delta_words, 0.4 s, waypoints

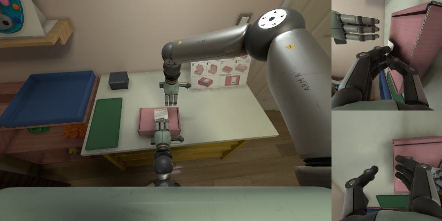R 26 576 484, -1 100 9, 2 9 -100, 40, tips 0 -29 145, 23 28 147, 0 28 147, -23 28 147. L -19 598 342, -4 25 97, 1 97 -25, 0, tips 0 7 144, 23 -1 144, 0 -7 146, -23 -2 146. Base. Head 0 55. Camera 709, 0 82 57, 100 0 0

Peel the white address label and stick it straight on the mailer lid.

R right 0 tipaway 0 open 1t500500500i500500500m500500500r500500500 L left 1 down 1 away 2 open 1t500494498i500499501m500509496r500501500 B500500500 E499500
